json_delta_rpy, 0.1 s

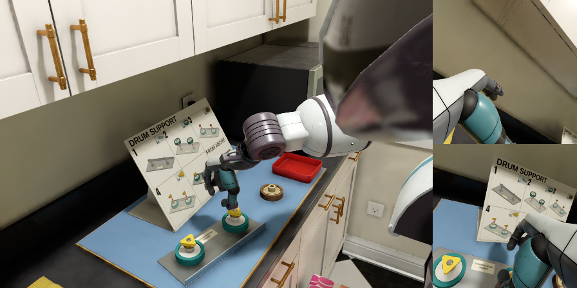R 577 -408 1055, 7 13 -99, 91 -42 1, 26, tips 24 26 133, 25 90 135, 9 54 93. L 661 119 1156, 31 -93 -22, -94 -25 -25, 119, tips 21 13 152, 30 -130 154, 6 -130 154. Camera 146 220 1591, 51 -74 -44, -84 -55 -4

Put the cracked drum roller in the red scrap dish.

{"right": {"position": {"x": -5.4, "y": -22.5, "z": -5.0}, "rotation": {"roll": 1.6, "pitch": -1.4, "yaw": -3.6}}, "left": {"position": {"x": -0.1, "y": 0.1, "z": 0.0}}}
